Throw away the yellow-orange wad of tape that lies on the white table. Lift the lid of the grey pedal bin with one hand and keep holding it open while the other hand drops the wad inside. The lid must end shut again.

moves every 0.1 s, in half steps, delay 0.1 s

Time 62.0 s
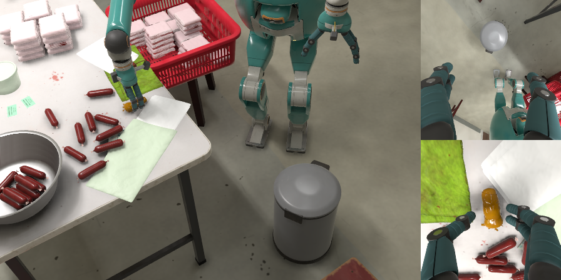C548 R416772537500600500550500414054t500464645i512535646m488535647e420707612 L571730528500600499403500525127t500575645i512426647m488426647e635686565

hold
hold
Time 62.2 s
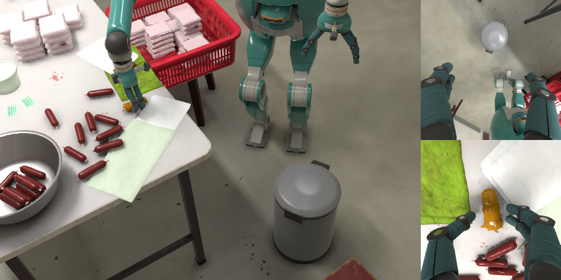C548 R416773537500600500550500414054t500464645i512535646m488535647e420708612 L571730528500600499403500525127t500575645i512426647m488426647e635686565

hold
Rt500517501i500488501m500487501
Rt500516501m500488501
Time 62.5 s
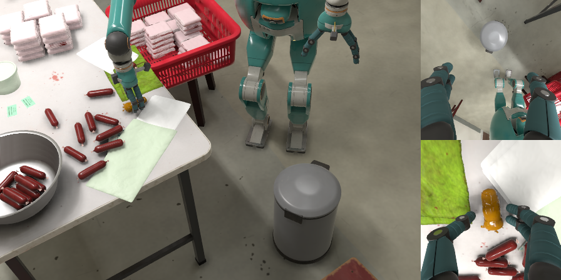C548 R416773537500600500550500414054t500464645i512535646m488535647e420708612 L571730528500600499403500525127t500575645i512426647m488426647e635686565

Rt500517501i500488501m500487501
Rt500518498i500486499m500486499
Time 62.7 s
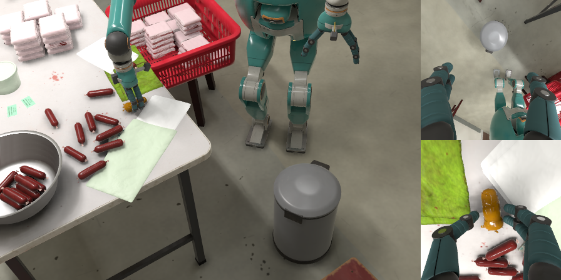C548 R416773537500600500550500414036t500474646i512528647m488527647e420708612 L571730528500600499403500525127t500575645i512426647m488426647e635686565

Rt500519497i500486498m500485498
Rt500521495i500485498m500484497
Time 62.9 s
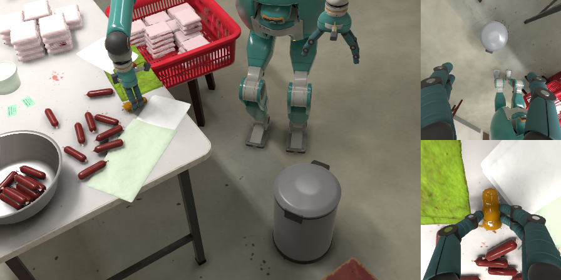C548 R416773537500600500550500414027t500480647i512522648m488525648e420708612 L571730528500600499403500525127t500575645i512426647m488426647e635686565

Rt500521493i500484496
Rt500521493i500484496
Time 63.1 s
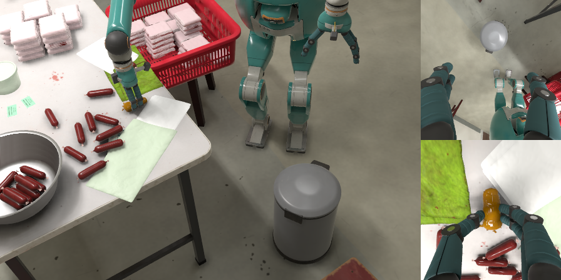C548 R416772537500600500550500414025t500481648i512521648m488525649e420708612 L571730528500600499403500525127t500575645i512426647m488426647e635686565

Rm500483495
hold
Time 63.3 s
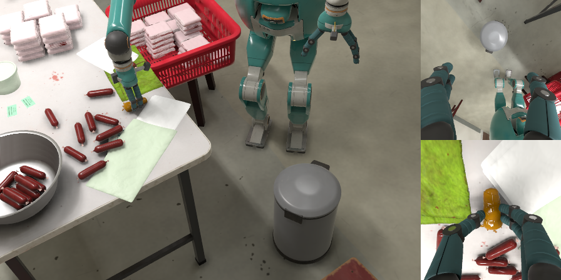C548 R416772537500600500550500414024t500482648i512522649m488525650e420708612 L571730528500600499403500525127t500575645i512426647m488426647e635686565

hold
R500490500
R500474500
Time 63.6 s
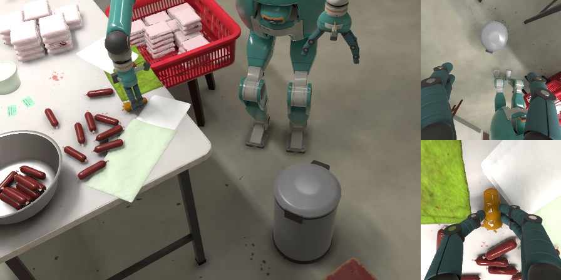C548 R416772537500600500550500414024t500482648i512522649m488525650e420707612 L571730528500600499403500525127t500575645i512426647m488426647e635686565

R500446500
R499426502i500490497m500490497
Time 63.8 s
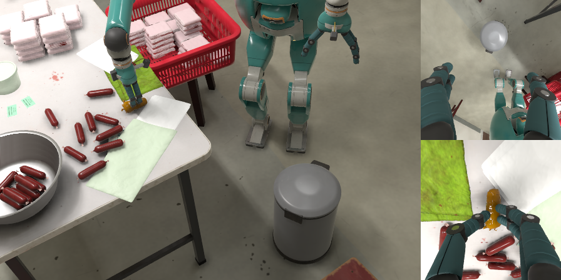C548 R416768537500600500550500414001t500496644i512512647m488515647e420707612 L571730528500600499403500525127t500575645i512426647m488426647e635686565

R500420500t500505498i500496499m500496499
R500430500
